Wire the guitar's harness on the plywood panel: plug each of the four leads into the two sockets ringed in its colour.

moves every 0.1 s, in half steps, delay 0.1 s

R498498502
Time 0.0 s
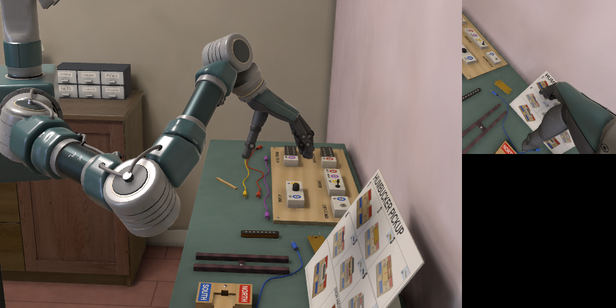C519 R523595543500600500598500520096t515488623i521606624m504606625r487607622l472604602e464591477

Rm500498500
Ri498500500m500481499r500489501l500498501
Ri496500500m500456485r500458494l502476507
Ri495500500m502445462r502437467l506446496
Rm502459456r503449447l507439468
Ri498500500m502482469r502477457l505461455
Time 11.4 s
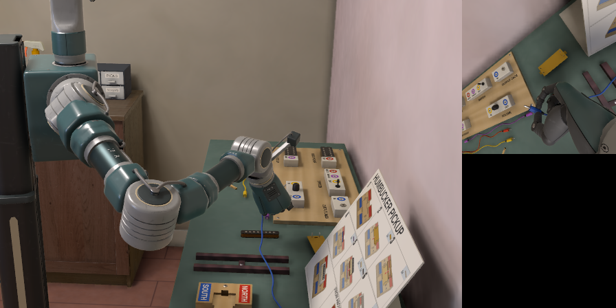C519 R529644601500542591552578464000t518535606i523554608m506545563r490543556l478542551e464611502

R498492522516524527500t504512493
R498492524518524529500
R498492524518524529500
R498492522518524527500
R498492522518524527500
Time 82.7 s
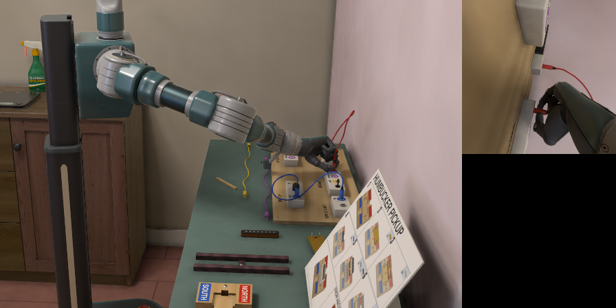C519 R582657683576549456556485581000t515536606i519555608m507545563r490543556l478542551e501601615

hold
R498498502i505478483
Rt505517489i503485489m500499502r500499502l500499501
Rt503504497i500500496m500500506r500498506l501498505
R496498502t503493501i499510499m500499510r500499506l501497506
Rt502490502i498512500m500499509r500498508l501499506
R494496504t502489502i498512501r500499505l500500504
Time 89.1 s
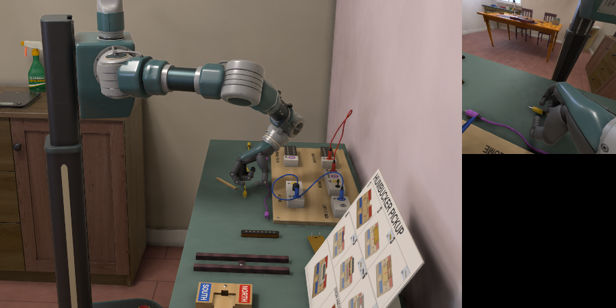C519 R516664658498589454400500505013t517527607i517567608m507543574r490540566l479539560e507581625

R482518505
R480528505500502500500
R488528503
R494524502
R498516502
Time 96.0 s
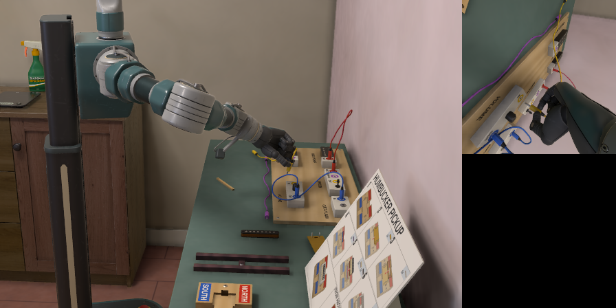C519 R547646658576547456539522590000t521535606i519555608m507545562r490543556l478542551e477586585

R514502503512520473500t501512494i502489493
R512504501510516479500t500511495i501489493
R508506501505512484500t498511494i502488493
R504508502503508490500
R502508502500506494500
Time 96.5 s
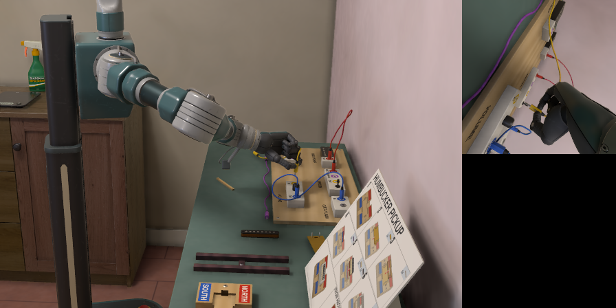C519 R551646657577536446556504583000t520535606i519555608m507545562r490543556l478542551e483593590

R500506502500502496500
hold
hold
hold
hold
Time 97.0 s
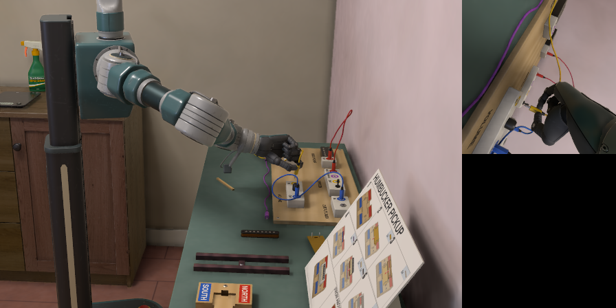C519 R551648657577534445558502582000t518535606i520555608m507545562r490543556l478542551e484595591

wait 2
R498502500504502496500
R498506500510502495500
R498512500510502495500
R500512500506502496500
R498512502
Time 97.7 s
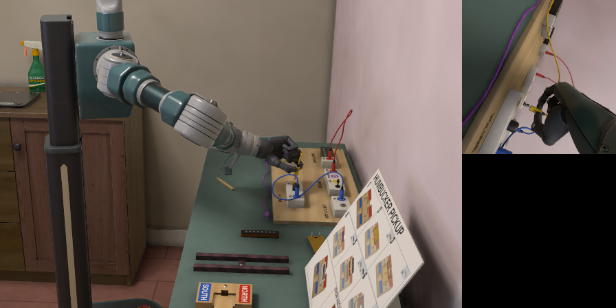C519 R551649657577534446559496581000t518535606i520555608m507545562r490543556l478542551e483596591

R498508502500500498500
hold
hold
hold
hold
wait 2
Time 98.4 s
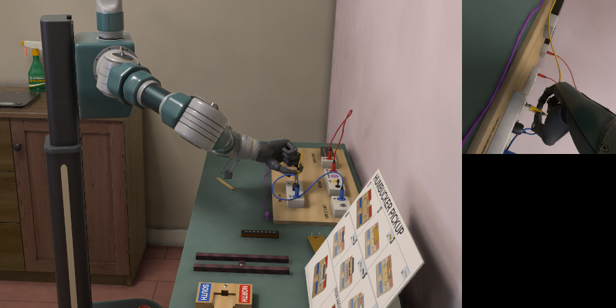C519 R551651657577534446559495581000t518535606i520555608m507545562r490543556l478542551e484597592

R500500502
R500504502
R498506502
R498508502
R498504502
hold
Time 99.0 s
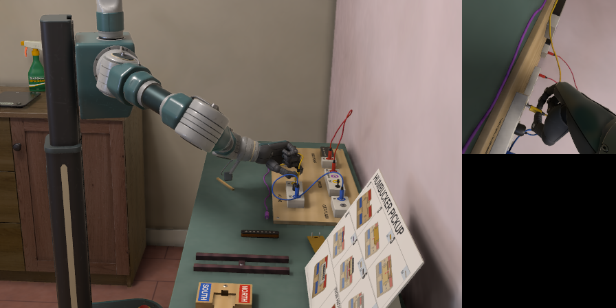C519 R552652657577534446559495581000t518535606i520555608m507545562r490543556l478542551e484598592

hold
hold
R496502502502500500500
R494504504502500502500
R492506505502500504500
R490508505502500504500t501513493i501487492
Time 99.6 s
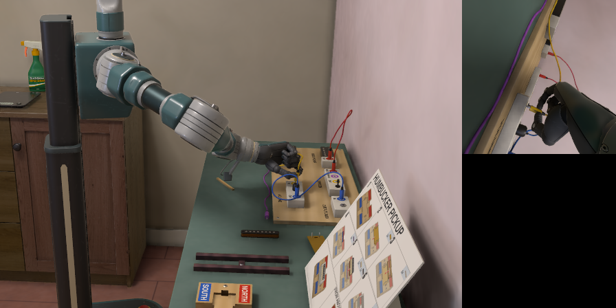C519 R551653658577535446559495581000t518535606i520555608m507545562r490543556l478542551e484598592

R492512503t502515492i502485490
R494512502502500502500t503517490i503483488e500498498
R496514502502500504500t504520488i504481486e502496500
R496514502t504522486i505479484
R496516500502500502500t504524484i505478482
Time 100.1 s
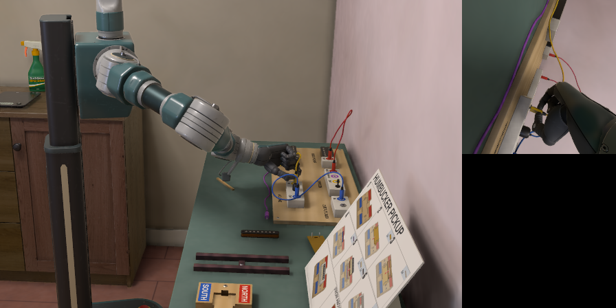C519 R550655658576538447559495580000t517535606i519555608m507545562r490543556l478542551e484598592

R496518500
R496518500
R498522500
hold
hold
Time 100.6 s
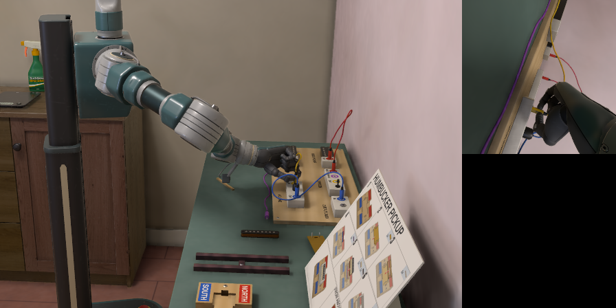C519 R550656658576538447559493580000t514536606i519555609m507545562r490543556l478542551e484599593

R498518500
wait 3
R498520500
R498524500
R498528500
hold
hold
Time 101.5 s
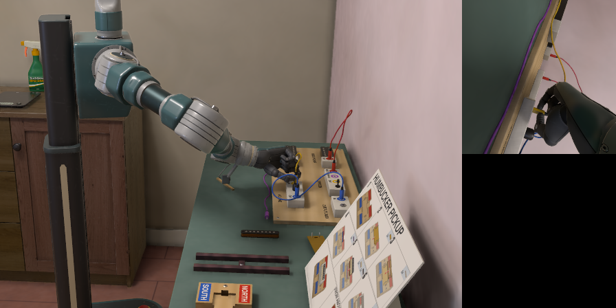C519 R550657658576538447559493580000t512536605i519555609m507545562r490543556l478542551e484599593

hold
R498508500
R498494500
R498492502
R498494502
Rt506519488i504480485r500500499
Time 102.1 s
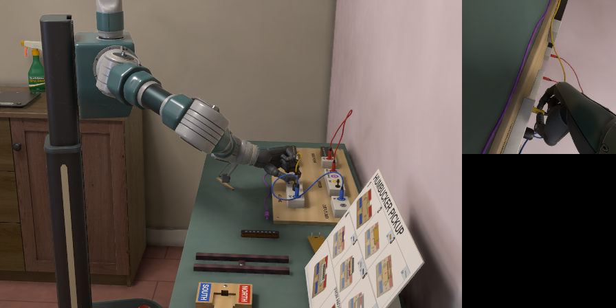C519 R550657658575539447559494580000t514536606i519555609m507545562r490543556l478542551e484599593

Rt505515491i503484489m500500499r499501498l500500499
Rt504510495i502489493r500501499
Rt501504498i501496498r500500501
R498500502t499500500i500501500m500500501l500500501
R498500502t499499500m500500501
Rt500498500i500502500
R496498502t501497500i500502500
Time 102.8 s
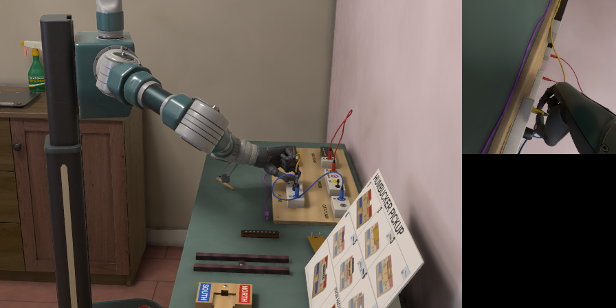C519 R550656658576539447559494580001t513535606i519557609m507545562r490543556l478542551e484599593

Rt501494501i499507499m500499502r500499501l501500501
R496498504t502491501i499510499m500498506r500499502l501498503
Rt502495501m500498507r500497504l501498505
Rt502499499i499504499m500499507r500497504l500499503
Rm499500506r500499506l501498503
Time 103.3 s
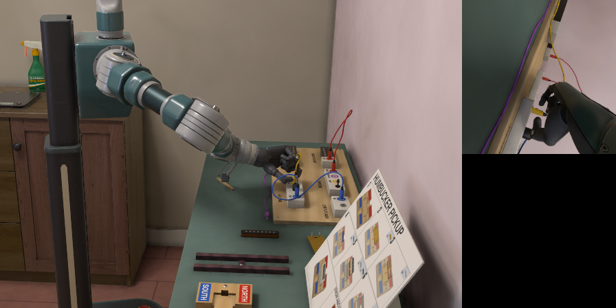C519 R550656659575539447559494580014t516526607i518567608m507543569r490541559l478540555e484599593

R496498502t501501499l501498503
R494496504t501500500m500500503
R490492505r500500502l500500502
R483488511
R477484518
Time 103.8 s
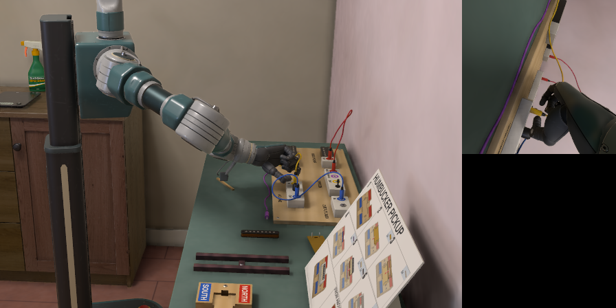C519 R548655659575539447559494580013t517527606i517567608m506543574r490540565l479538558e484599593

R474480530506502504500r500500501l500501501e513494511
R473480542513504511500
R474482554521506518500
R475488564526508522500
R477492567528510524500
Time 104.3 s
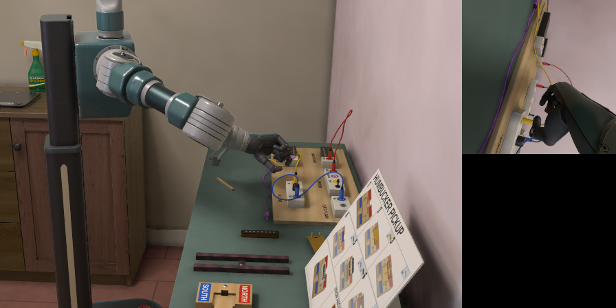C519 R542652669570551450562491578013t517527606i517567608m507543574r490540566l478539559e488599596

R479496565528510524500e529504536
R479500563528510524500e529500538
R481500563530510524500
R481502563530510524500
R483502563528510524500
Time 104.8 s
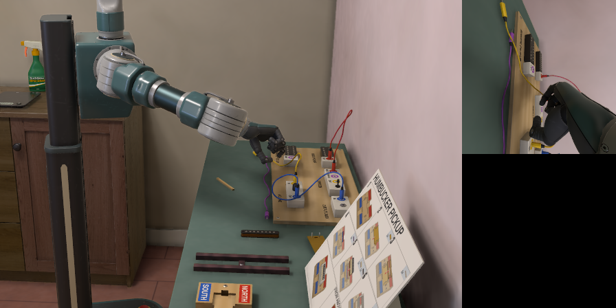C519 R537652685552576461571486569013t517527606i517567608m507543574r490540566l478539559e495600605

R483504563528510524500
R483504563528510524500
R482506561530510524500e512512525
R484506561530510524500
R484506561530510522500
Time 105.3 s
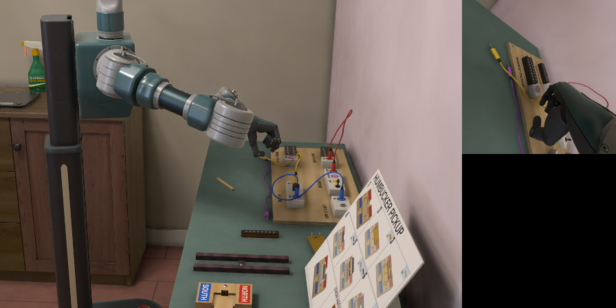C519 R532654702531593479580486559013t517527606i517567608m507543574r490540566l478539559e500603614

R484508561528510524500
R484510561528508524500
R486510561528510524500
R484512559530510522500e501524520
R484512561530510522500
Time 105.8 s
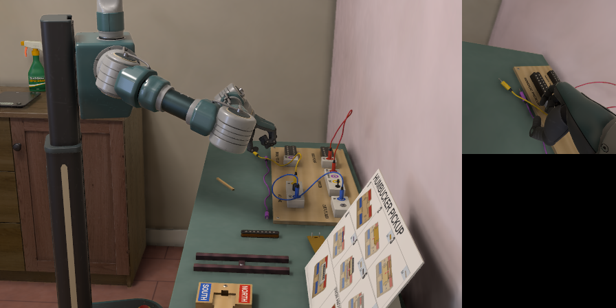C519 R528657718510600502587490549013t517527606i517567608m507543574r490540566l478539559e501609620

R484514559530510524500
R484514559528510524500
R486516553525508520500
R487516545523506518500
R490514533517506513500
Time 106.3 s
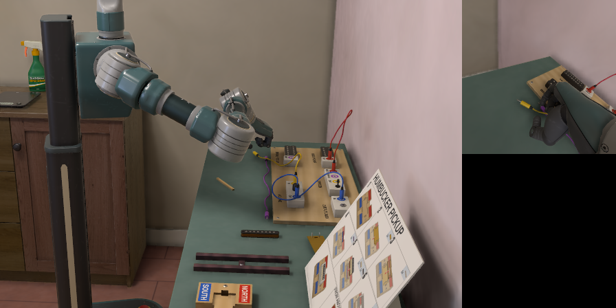C519 R524661733491596526592497540013t517527606i517567608m507543574r490540566l478539559e501617626

R492512525513504509500
R495512516508502505500
R497510508504502502500e500502502
hold
hold
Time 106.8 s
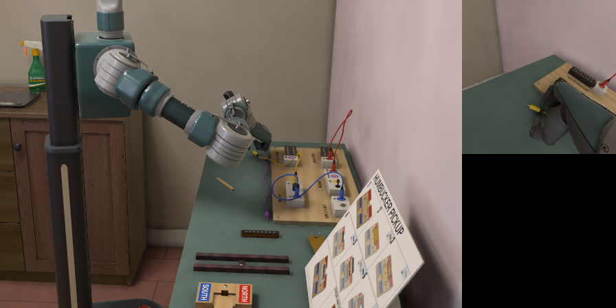C519 R523664738486593535593500537013t517527606i517567608m507543574r490540566l478539559e500621628

R498500502
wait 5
R496500500
hold
hold
R498500502
R500502502
R506508506500502500500
R513516511
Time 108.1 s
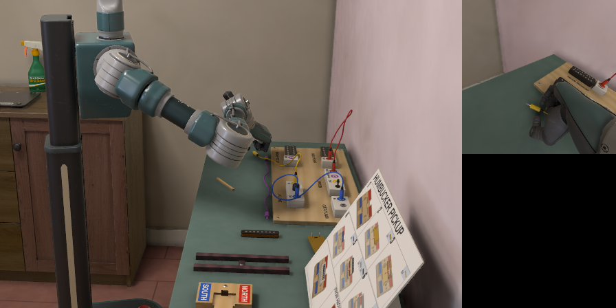C519 R522664738486593534593500537013t517527606i517567608m507543574r490540566l478539559e500621628

R511524511500502500500
R506528506500502500500
R502524502
R500514502
R498508500
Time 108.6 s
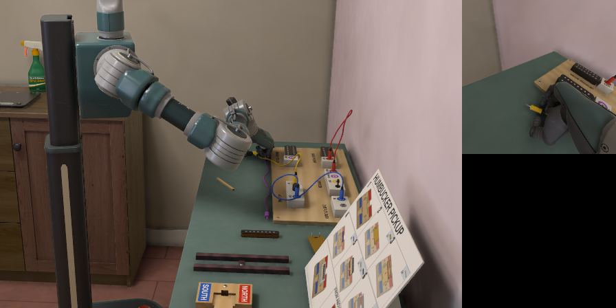C519 R525670739486593535593500536013t517527606i517567608m507543574r490540566l478539559e499624630

hold
hold
Rt500503500i500497500
Rt500505500i500495500
R496508502
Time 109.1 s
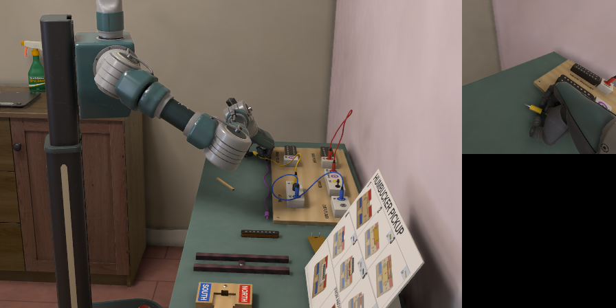C519 R525670739487593535593500536012t517528606i517567608m507543574r490540566l478539559e499624631

Ri500495500
Ri500495500
Rt500501500i500495500
Rt500502500i500495500
Rt500503500i500495500
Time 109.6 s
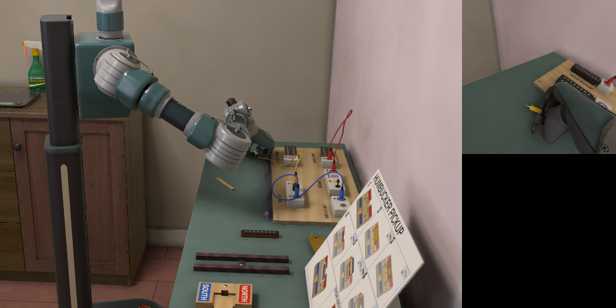C519 R525670739487593535593499536004t517532606i518559608m507543574r490540566l478539559e499624631

Rt500504500i500495500
Rt500499500i500499500
Rt501508495i502492494m500500498r500500499l501500499
Rt503517490i504484488m500500497r500500497l501500497
Rt503523485i505479483m500500497
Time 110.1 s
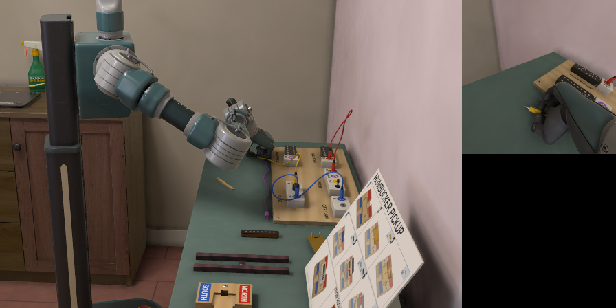C519 R525670739487593535593499536000t517534606i519555608m507543574r490540566l479539559e499624631

Rm500500497r500500497l500500497
Rt503523484i505478483m500500497r500500497l500500498
Rm500500497l500500498
Rm500500497r500500497l501501498
hold
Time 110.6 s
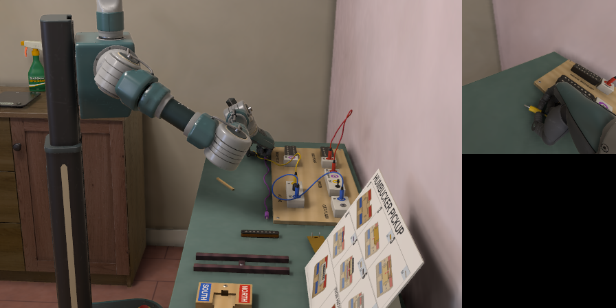C519 R525670740487593535593500536000t518536606i519555608m507543569r490540561l479540555e499624631

Rt503522485m500500497r500501497l500501498
R496508498
Rm500500497l500500498
hold
Rm500501498r500501499l500501499
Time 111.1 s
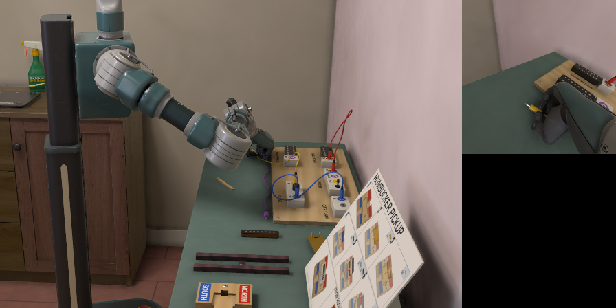C519 R525670740487593535593500536000t518536606i519555608m507543564r490541558l479541552e499624631

hold
hold
R494496498m500501500r500501499
R490482493498500500500
R493464481494498496500
R496450468489496491500t502519488i504481486m500500499r499501499l500500499
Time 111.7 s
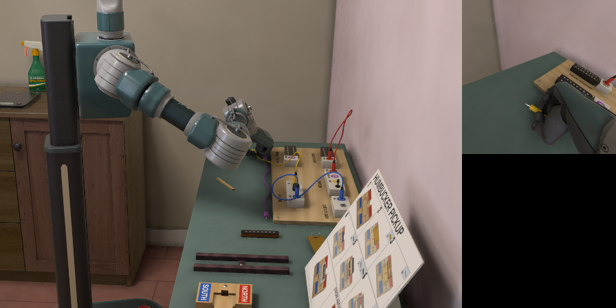C519 R525668738487593534593500536000t518536606i519555608m507545563r490542556l478542551e499624630

R508446450479494486500t501514491i503484489e514448473
R516446439473492482500t500510495i502488493m500501499r500501499l500501499e514442471
R525452436469492480500t501512493i503486491e514438473
R527460436467492480500t501510495i502488493e510446475
R531464438467490480500l500499500
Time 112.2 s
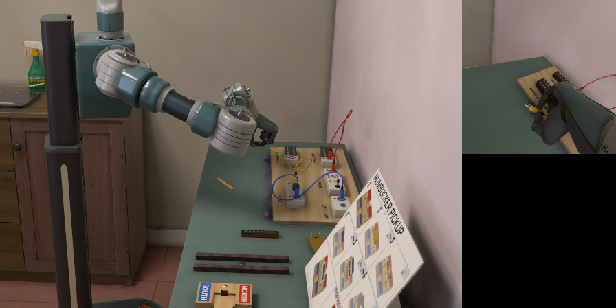C519 R529656724500599514591495542000t518535606i519555608m507546562r490543555l478543550e502612624

R532468440467490480500m500499501
R534472440467490480500t501511494
R534476440468490478500
R536478440470490478500
R536480440470492478500
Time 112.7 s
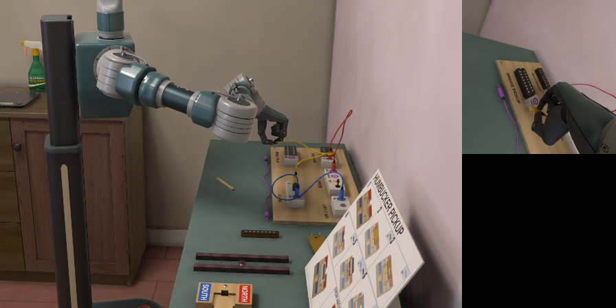C519 R538648707518597486585491551000t518535606i519555609m507545563r490543555l478542550e502602618

R538480443467492480500e495470480
R538482443467492480500e494470477
R540484445467490480500e492476477
R540488443468490478500e490480477
R540488443468490478500
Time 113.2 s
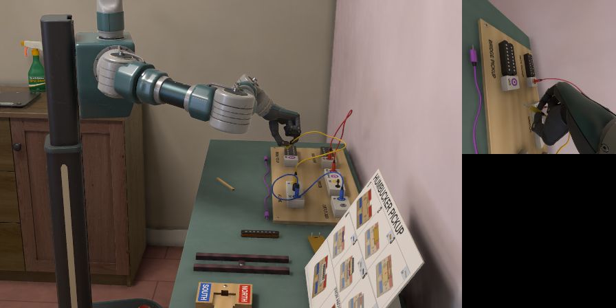C519 R550644691537585463579492560000t518535606i519555609m507545563r490543555l478542550e501595612

R542490445470492478500
R542492445469492480500
R544496447469490480500
R544498445468490478500
R546500447470490478500
